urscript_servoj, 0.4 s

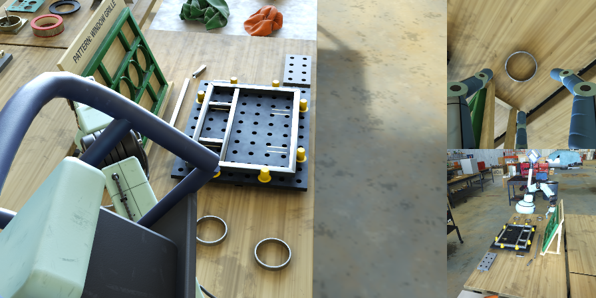R joints 56 55 50 7 71 -69, 361 -561 120, 0 0 -100, 98 18 0, 107, tips 0 -62 147, 54 31 146, -53 31 147. Torso joints 271. Base. Camera -135 401 1098, 11 -74 -67, -99 -15 -1
servoj([0.9830, 0.9639, 0.8686, 0.1219, 1.2307, -1.1964])
rq_move(62)
set_thumb([0.000, -0.062, 0.147])
set_index([0.054, 0.031, 0.146])
set_middle([-0.053, 0.031, 0.147])
set_torso([0.271])
set_base([0.000, 0.000, 0.0000])

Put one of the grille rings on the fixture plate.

servoj([0.9816, 0.9739, 0.8932, 0.1233, 1.1966, -1.1993])
set_middle([-0.054, 0.031, 0.147])
